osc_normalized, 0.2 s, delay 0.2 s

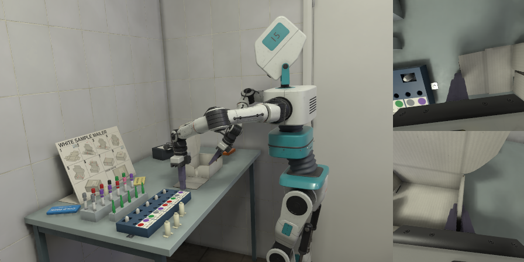R 499 41 20, 60 7 -79, 13 -99 0, 9. L 459 413 13, 0 1 -100, 12 -99 -1, 0. Base. Camera -352 1555 559, 52 -83 -19, -85 -52 -6

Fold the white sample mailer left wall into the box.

[0.000, 0.000, 0.000, 0.000, 0.000, 0.000, 0.93, 0.001, -0.044, 0.108, 0.000, 0.000, 0.000, 1.00, 0.000, 0.000, 0.000]
